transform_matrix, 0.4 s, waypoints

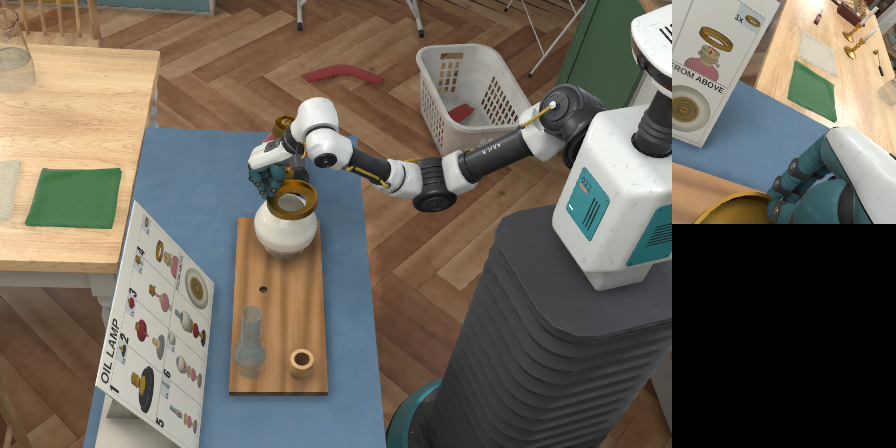R 545 -384 992, -6 5 -100, 87 -48 -8, 0, tips 16 42 124, 22 52 126, 5 52 125, -13 46 121, -28 49 109. Base. Camera 863 707 2121, -28 -63 -73, -95 31 9
matrix: 0.484 0.873 -0.062 0.545 0.875 -0.481 0.052 -0.384 0.015 -0.079 -0.997 0.992; gripper: 0.000; thumb: 0.016 0.042 0.124; index: 0.022 0.052 0.126; middle: 0.005 0.052 0.125; ring: -0.013 0.046 0.121; little: -0.028 0.049 0.109
base: 0.000 0.000 0.000

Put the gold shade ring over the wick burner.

matrix: 0.762 0.645 -0.062 0.508 0.647 -0.756 0.094 -0.522 0.013 -0.112 -0.994 1.022; thumb: 0.020 0.078 0.102; index: 0.019 0.028 0.114; middle: 0.005 0.041 0.119; ring: -0.012 0.043 0.119; little: -0.028 0.050 0.109
